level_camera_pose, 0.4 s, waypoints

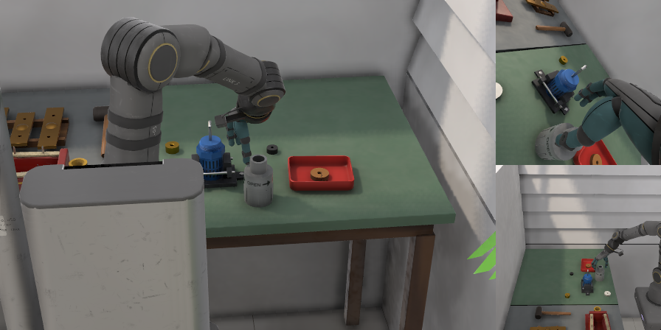R -19 819 1355, 1 100 0, -30 0 95, 59, tips 13 3 104, 20 75 105, 5 75 105. Base. Camera 935, 0 53 85, 100 1 0
R495705589501600500470500595059t500500500i500500500m500500500 B500500500

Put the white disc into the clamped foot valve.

R468720577501600500424500564059
